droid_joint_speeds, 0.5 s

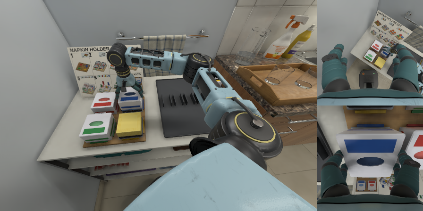R joints 89 43 -83 89 84 -95 -10, 539 -220 106, 7 -5 -100, 57 82 0, 112, tips 18 -64 131, 19 66 130, -19 65 131, -19 -64 131. L joints 164 -5 -121 32 -41 101 -56, 445 30 610, 64 -7 -77, -4 -100 6, 112, tips 19 66 131, 19 -66 131, -19 -66 131, -19 66 131. Torso joints 606. Base. Head -41 49. Camera 112 -53 503, 49 -43 -75, -66 -75 0

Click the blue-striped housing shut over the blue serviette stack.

[-0.05, 0.00, -0.01, 0.00, -0.03, 0.04, 0.02, 0.11, 0.000, 0.000, 0.000, 0.000, 0.000, 0.000, 0.000, 0.000, 0.000, 0.000, 0.000, 0.000, 0.00, 0.00, 0.00, 0.00, 0.00, 0.00, 0.00, 0.00, 0.000, 0.000, 0.000, 0.000, 0.000, 0.000, 0.000, 0.000, 0.000, 0.000, 0.000, 0.000, 0.000, 0.000, 0.000, 0.000, 0.00, 0.00]
